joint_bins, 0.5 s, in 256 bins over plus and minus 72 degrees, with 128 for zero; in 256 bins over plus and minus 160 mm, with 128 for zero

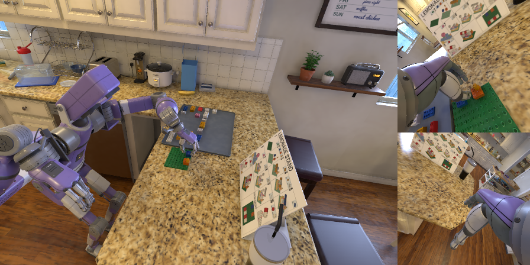R joints 140 80 -52 119 -84 108 -142, 382 -334 245, 0 0 -100, 100 0 0, 96, tips 15 -12 123, 21 106 124, 4 106 125, -13 107 122. L joints 127 45 -80 105 62 -88 66, 588 158 81, 0 1 -100, -99 -13 -1, 28, tips 16 -26 125, 24 -68 125, 6 -68 125, -10 -40 66. Torso joints 338. Base. Camera 811 -610 782, -18 79 -58, 96 27 8

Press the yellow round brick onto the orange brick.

128 128 128 128 128 128 128 255 128 128 128 128 128 128 128 128 128 128 128 128 130 126 126 126 129 129 129 73 128 128 128 128 128 128 128 128 128 128 128 128 127 128 128 128
